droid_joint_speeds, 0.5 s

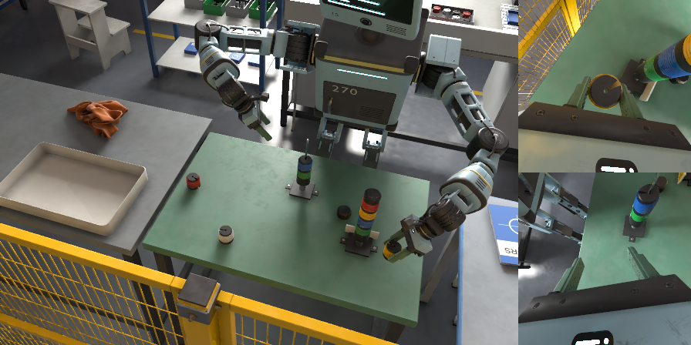R joints 142 79 -122 122 127 -73 104, 346 -277 1003, -20 55 -81, 94 35 1, 78. L joints 100 36 -81 61 -72 62 -55, 664 212 911, 19 -55 -81, -94 -33 0, 48. Torso joints 436. Base. Camera 1543 66 2063, -67 -21 -72, -30 95 1

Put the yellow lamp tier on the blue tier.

[0.00, 0.00, 0.00, 0.00, 0.00, 0.00, 0.00, 0.29, 0.40, -0.02, 0.11, 0.06, 0.08, 0.47, 0.11, 0.68, 0.000, 0.000, 0.000, 0.000]
